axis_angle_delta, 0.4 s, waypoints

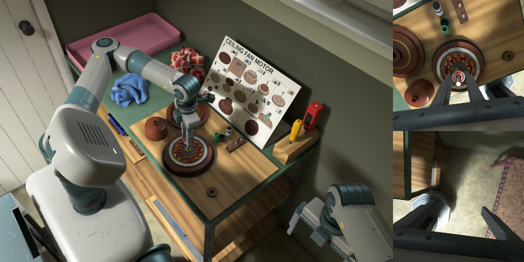R 448 -336 245, 0 0 -100, 0 -100 0, 128. L 475 233 118, 0 0 -100, -26 -97 0, 34. Base. Camera 28 -390 1075, 40 51 -76, 79 -62 0

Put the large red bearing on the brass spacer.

left position: -0.1 -0.1 -4.8; rotation: -0.34 -0.93 -0.12 0.2; gripper: 2.5
base: 0.0 0.0 0.0
